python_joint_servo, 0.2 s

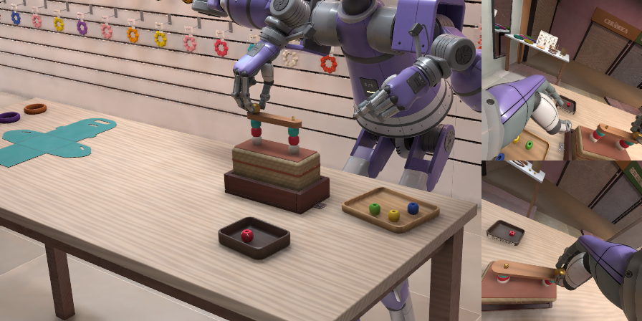R joints 144 16 -94 99 74 -97 103, 540 7 204, 0 0 -100, 92 -38 0, 14, tips 15 33 124, 23 62 125, 6 63 125, -10 43 56. L joints 47 56 16 125 73 -70 69, 512 261 226, 30 -76 -57, -93 -37 0, 22, tips 15 -21 124, 15 -73 125, 6 -43 74, -10 -40 66. Torso joints 325. Base. Camera 1856 1077 736, -71 -60 -36, -63 77 -5
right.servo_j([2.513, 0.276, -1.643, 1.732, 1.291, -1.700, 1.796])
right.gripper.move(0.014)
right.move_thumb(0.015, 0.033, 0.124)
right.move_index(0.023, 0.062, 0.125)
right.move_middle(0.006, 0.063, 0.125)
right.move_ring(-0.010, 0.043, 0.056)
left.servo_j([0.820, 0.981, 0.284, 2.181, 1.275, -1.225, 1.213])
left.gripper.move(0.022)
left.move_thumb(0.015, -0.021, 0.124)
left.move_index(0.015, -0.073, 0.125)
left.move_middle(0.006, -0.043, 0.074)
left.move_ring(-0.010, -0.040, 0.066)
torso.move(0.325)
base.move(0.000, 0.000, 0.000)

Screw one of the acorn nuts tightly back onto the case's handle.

right.servo_j([2.528, 0.182, -1.670, 1.619, 1.363, -1.826, 2.014])
right.gripper.move(0.000)
right.move_thumb(0.016, 0.036, 0.123)
right.move_index(0.023, 0.061, 0.125)
right.move_middle(0.006, 0.061, 0.124)
left.servo_j([0.818, 0.980, 0.285, 2.184, 1.274, -1.224, 1.213])
left.move_thumb(0.015, -0.022, 0.124)
left.move_index(0.015, -0.072, 0.125)
left.move_middle(0.006, -0.044, 0.074)
left.move_ring(-0.010, -0.040, 0.065)
